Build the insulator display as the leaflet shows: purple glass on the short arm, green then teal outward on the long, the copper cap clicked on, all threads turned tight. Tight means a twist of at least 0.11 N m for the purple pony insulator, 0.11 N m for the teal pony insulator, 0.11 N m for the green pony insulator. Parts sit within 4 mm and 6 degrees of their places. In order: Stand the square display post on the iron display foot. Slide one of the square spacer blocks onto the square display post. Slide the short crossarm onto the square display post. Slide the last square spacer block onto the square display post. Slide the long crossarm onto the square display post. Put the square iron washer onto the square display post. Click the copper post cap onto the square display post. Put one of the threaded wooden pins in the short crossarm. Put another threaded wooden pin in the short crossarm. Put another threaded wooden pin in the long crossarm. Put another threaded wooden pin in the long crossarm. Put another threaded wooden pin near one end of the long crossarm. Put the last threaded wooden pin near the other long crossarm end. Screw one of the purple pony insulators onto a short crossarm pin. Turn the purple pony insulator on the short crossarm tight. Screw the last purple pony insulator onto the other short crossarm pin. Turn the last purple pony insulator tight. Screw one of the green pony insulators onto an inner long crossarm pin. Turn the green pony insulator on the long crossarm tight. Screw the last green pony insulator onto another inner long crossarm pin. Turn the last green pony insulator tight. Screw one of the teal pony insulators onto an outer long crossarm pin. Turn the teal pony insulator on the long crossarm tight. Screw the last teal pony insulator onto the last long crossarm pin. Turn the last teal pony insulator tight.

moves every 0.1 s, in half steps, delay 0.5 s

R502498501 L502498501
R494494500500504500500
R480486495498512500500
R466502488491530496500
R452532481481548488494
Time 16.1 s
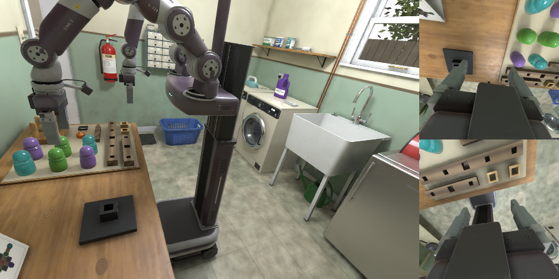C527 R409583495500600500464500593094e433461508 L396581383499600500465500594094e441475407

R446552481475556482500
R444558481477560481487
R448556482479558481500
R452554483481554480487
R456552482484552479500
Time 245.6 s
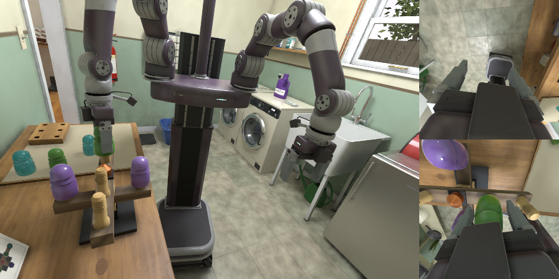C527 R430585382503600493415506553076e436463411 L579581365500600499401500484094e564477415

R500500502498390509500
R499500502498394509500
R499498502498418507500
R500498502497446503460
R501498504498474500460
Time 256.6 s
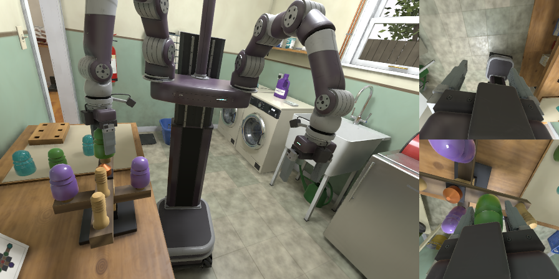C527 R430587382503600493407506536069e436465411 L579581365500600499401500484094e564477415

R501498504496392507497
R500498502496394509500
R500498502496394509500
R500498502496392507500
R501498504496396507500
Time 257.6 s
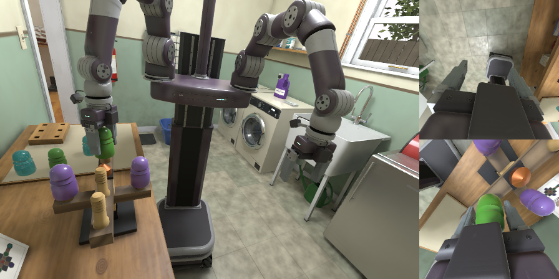C527 R430587382503600493511493401066e438467416 L579581365500600499401500484094e564477415

R501498504500500500490
R500498502500500500490
hold
hold
hold
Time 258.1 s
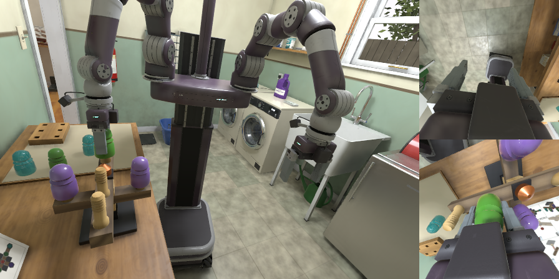C527 R430587382503600493528492404055e438468416 L579581365500600499401500484094e564477415

hold
R501498504501530498500
R501498504501562496500
R500500502502584493500
R499500502504596493500
R499500502504602493500
R500498502502602493500
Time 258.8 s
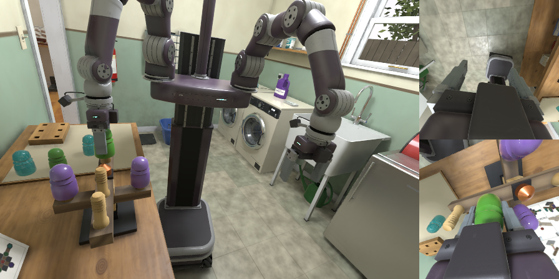C527 R430587382503600493519493402056e438468416 L579581365500600499401500484094e565477415

R500500502502602493500
R499500502504604493500
R499500502504606493500
R498500500502606493500
R499500502502604493500
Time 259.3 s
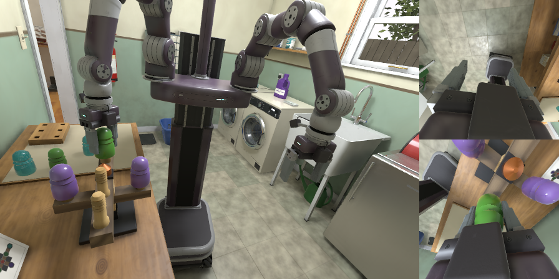C527 R430587382503600493441496419056e438467414 L579581365500600499401500484094e565477415

R499500502504602493500
R499500502504604493500
R499500502505602495500
R499500504505604495500
R499502504504604493500
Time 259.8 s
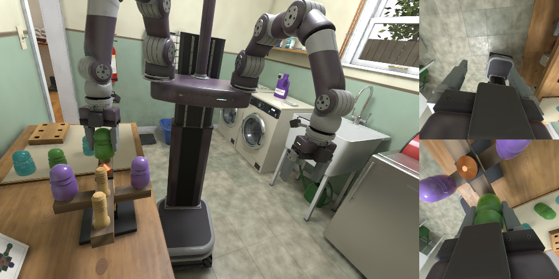C527 R430588382504600493400504507056e437466412 L579581365500600499401500484094e565477415

R499502504504604493500
R499500504504604493500
R499502504504602493500
R500502506504598493500
R500500506505576495500
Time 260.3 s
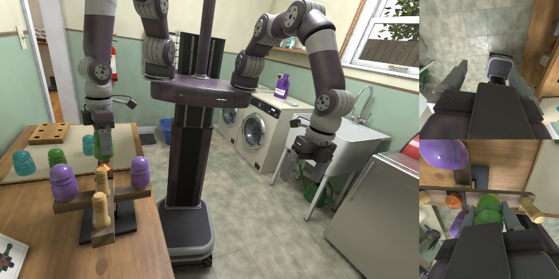C527 R430588382503600493453508588056e436465409 L579581365500600499401500484094e564477415

R500500506503552497500
R501500504501534498500
R501500504501526498500
R499500504501522498500
R499500504501522498500
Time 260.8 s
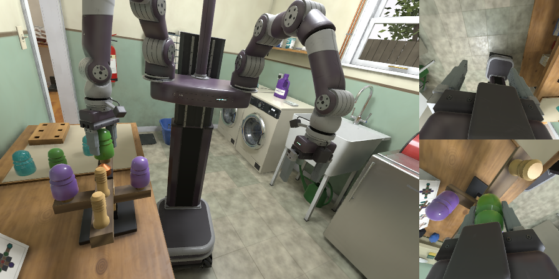C527 R430588382503600492546505588056e435464406 L579581365500600499401500484094e564477415

R501500504501522498500
R501500504502522500500
R501500504502522500500
R501500504501522498500
R499500504500522498500
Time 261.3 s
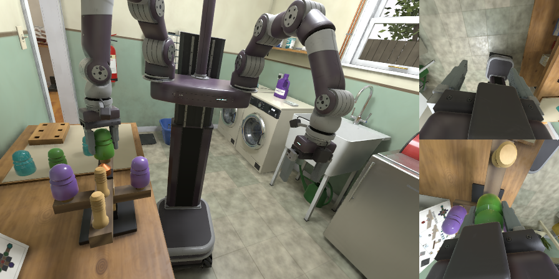C527 R430588382503600493571503570056e434464405 L579581365500600499401500484094e564477415

R499500504500520498500
R501498504501516498500
R501498504501512498500
R501500504500508500500
R499500504500508500500
